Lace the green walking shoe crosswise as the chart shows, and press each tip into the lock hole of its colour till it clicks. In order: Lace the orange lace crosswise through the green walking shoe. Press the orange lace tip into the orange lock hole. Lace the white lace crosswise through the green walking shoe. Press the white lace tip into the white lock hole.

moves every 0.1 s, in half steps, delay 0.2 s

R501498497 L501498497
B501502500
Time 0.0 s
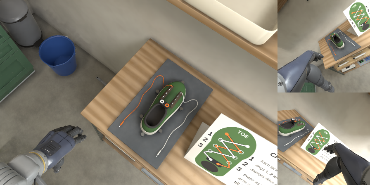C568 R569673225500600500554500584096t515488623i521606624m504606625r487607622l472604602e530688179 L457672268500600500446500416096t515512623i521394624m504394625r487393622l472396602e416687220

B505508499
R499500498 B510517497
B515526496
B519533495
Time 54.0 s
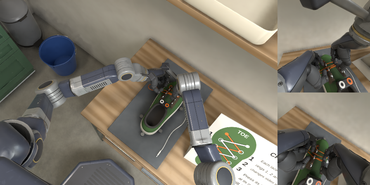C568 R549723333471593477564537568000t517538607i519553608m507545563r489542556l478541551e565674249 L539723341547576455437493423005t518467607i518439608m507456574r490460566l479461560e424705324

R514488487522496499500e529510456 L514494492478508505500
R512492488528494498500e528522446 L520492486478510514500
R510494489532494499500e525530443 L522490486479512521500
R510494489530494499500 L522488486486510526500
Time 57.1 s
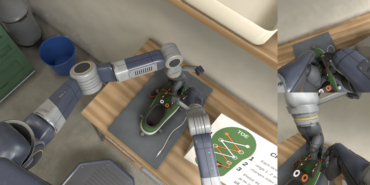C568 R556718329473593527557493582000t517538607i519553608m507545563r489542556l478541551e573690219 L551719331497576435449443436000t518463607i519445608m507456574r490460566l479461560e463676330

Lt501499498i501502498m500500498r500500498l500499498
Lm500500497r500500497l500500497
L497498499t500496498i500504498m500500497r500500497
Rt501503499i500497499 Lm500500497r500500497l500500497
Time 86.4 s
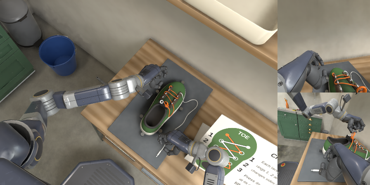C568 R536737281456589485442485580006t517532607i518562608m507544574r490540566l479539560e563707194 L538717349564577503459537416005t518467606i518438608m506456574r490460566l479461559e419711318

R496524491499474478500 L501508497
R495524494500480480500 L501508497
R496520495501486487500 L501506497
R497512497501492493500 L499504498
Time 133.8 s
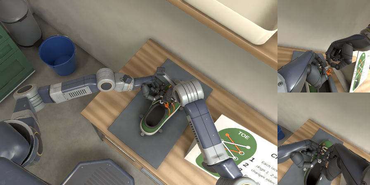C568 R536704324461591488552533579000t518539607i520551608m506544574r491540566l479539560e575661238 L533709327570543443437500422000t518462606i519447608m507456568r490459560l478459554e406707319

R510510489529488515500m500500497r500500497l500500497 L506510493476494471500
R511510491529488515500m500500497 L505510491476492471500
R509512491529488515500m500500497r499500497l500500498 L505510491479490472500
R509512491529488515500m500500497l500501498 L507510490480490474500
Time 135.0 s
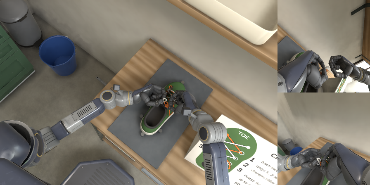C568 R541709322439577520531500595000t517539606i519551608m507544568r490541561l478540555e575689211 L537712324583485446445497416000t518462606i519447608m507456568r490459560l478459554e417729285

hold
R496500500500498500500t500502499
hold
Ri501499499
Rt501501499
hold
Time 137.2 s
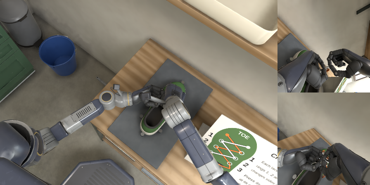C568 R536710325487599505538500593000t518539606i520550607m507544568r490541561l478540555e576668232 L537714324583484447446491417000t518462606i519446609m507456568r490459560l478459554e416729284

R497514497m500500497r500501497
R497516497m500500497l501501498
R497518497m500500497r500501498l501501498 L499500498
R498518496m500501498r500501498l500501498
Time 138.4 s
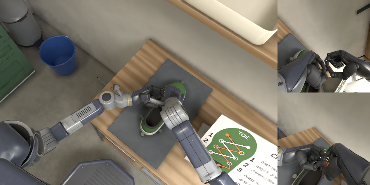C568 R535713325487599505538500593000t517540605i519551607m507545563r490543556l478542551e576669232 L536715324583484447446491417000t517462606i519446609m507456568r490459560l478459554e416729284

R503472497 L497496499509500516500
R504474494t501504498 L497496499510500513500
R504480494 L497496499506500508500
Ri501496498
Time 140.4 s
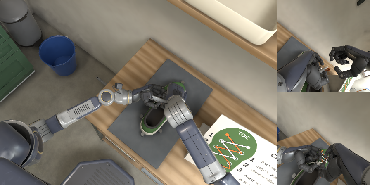C568 R537707324487599505538500593010t518529606i518565608m506543574r490541566l479539560e577666231 L536714324584499446447491416010t518470607i518435608m506456573r490459563l478459556e411725292

Lr500501502l501502503
R502496495 L494496501r500501502
R506492489 L486494504501500502500l501501501
R507484477 L471486509504500505500
R508476464500498500500 L453476512509502509500e462484517
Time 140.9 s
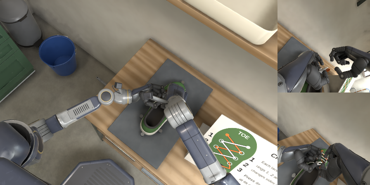C568 R537706323487599505538500593010t518529606i518565608m506543574r490541566l479539560e578666230 L535714325585499447447490416010t518470606i518435608m506456574r490460566l479461560e410725292

R503468444501494502500 L432466515514504516500e441470531
R495462430501494502500 L419460515519504522500e431458536
R490460423501492502500 L412458513523504527500e426448536
R489458422501492502500 L412456513524506529500e428442535
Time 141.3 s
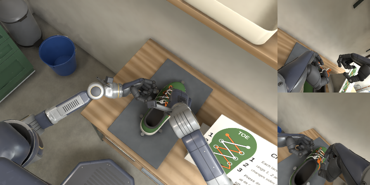C568 R538700312486599505535500594010t518529606i518565608m506543574r490541566l479539560e581664221 L522708328583514446446493416010t518470606i518435608m506456574r490460566l479461560e398719297

R490460423499492503500 L414456513521506528500e434440530
R490464430499492503500 L420460512520504526500e443444524
R493472446 L440470507517504519500e457456517
R495480465499496503500 L462478504509504511500
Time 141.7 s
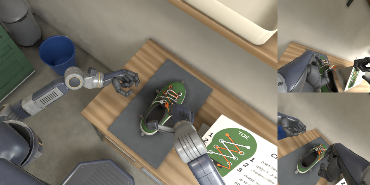C568 R536691296484599505529500596010t518529606i518565608m506543574r490541566l479539560e583662208 L502700331576540448446495416010t518470606i518435608m506456574r490460566l479461560e383707302

R499490483 L481488502504502505500
hold
R499500498500500500500
hold
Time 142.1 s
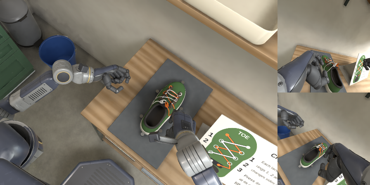C568 R535689291483598505527500596010t518529606i518565608m506543574r490541566l479539560e584661204 L497698332573546449445496417010t518470606i518435608m506456574r490460566l479461560e380703303

hold
hold
hold
hold
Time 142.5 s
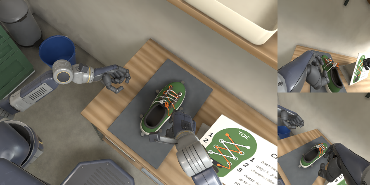C568 R535689291483598505528500596010t518529606i518565608m506543574r490541566l479539560e584661204 L497698332573546449445496417010t518470606i518435608m506456574r490460566l479461560e380703303

hold
hold
hold
hold
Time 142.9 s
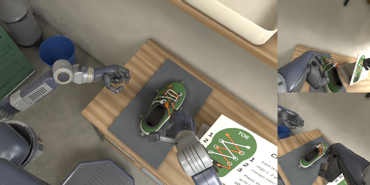C568 R535689291483598505527500596010t518529606i518565608m506543574r490541566l479539560e584661204 L497698332573546449445496417010t518470606i518435608m506456574r490460566l479461560e380703303

done
